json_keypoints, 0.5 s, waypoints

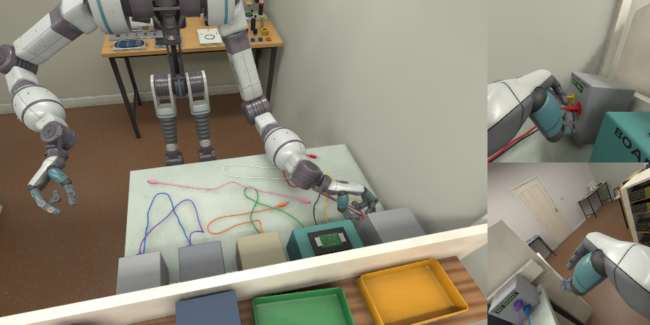R 608 -395 161, 74 51 -44, 57 -82 1, 12, tips 22 35 153, 23 80 155, 8 55 93. L 789 579 79, 71 33 -63, 11 -93 -35, 8, tips 24 -38 133, 26 -78 135, 9 -54 92. Base. Camera 1180 28 943, -63 17 -76, 21 98 4
{"right": {"points": [518.8, -456.0, 212.9, 598.7, -381.7, 160.6, 616.7, -407.6, 160.7], "thumb": [21.9, 35.5, 153.1], "index": [23.3, 80.5, 154.7], "middle": [8.3, 54.5, 93.2]}, "left": {"points": [704.1, 540.0, 154.7, 790.5, 566.1, 74.4, 787.4, 591.9, 84.2], "thumb": [24.1, -37.9, 133.1], "index": [26.2, -78.1, 135.3], "middle": [8.7, -54.1, 92.3]}, "base": [0.0, 0.0, 0.000]}

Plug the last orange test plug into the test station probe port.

{"right": {"points": [518.7, -455.9, 213.0, 598.5, -381.5, 160.6, 616.6, -407.5, 160.8], "thumb": [21.8, 34.8, 153.8], "index": [23.3, 81.0, 154.8], "middle": [8.3, 54.6, 93.3]}, "left": {"points": [675.9, 529.6, 193.1, 759.3, 558.9, 110.5, 753.9, 587.2, 120.8], "thumb": [24.1, -35.8, 133.1], "index": [26.2, -80.1, 135.3], "middle": [8.7, -54.3, 92.9]}}
